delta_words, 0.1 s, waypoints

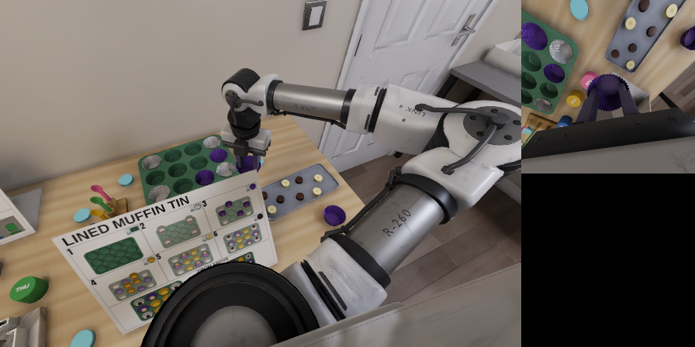R -34 466 395, 1 100 -1, 94 -1 -33, 35. Base. Head -16 52. Camera 669, 0 79 62, 100 0 0

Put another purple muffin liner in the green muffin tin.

R left 49 down 14 away 13 tipaway 0 open 1 B500500500 E503500
